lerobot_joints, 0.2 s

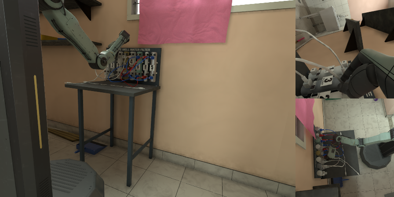R joints 14 43 90 55 -86 -80, 801 9 973, 67 15 -73, 16 93 34, 0, tips 21 43 149, 23 63 150, 8 52 84, -14 49 75. Torso joints 455. Base. Camera -565 -647 887, 95 23 -20, 24 -97 5
{"j1.pos": 14.5, "j2.pos": 43.5, "j3.pos": 89.9, "j4.pos": 54.5, "j5.pos": -86.4, "j6.pos": -79.9, "grip.pos": 0, "thumb_x.pos": 21.1, "thumb_y.pos": 42.8, "thumb_z.pos": 148.7, "index_x.pos": 22.8, "index_y.pos": 63.2, "index_z.pos": 150.3, "middle_x.pos": 8.3, "middle_y.pos": 51.8, "middle_z.pos": 84.1, "ring_x.pos": -13.7, "ring_y.pos": 48.5, "ring_z.pos": 75.0, "t1.pos": 455.3, "forward.pos": 0.0, "left.pos": 0.0, "turn_left.pos": 0.0}

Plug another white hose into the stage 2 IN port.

{"j1.pos": 14.4, "j2.pos": 44.9, "j3.pos": 86.5, "j4.pos": 54.4, "j5.pos": -84.7, "j6.pos": -81.6, "grip.pos": 0, "thumb_x.pos": 24.0, "thumb_y.pos": 79.2, "thumb_z.pos": 132.5, "index_x.pos": 29.1, "index_y.pos": 28.8, "index_z.pos": 132.2, "middle_x.pos": 8.3, "middle_y.pos": 51.7, "middle_z.pos": 80.1, "ring_x.pos": -13.7, "ring_y.pos": 49.0, "ring_z.pos": 72.0, "t1.pos": 455.3, "forward.pos": 0.0, "left.pos": 0.0, "turn_left.pos": 0.0}
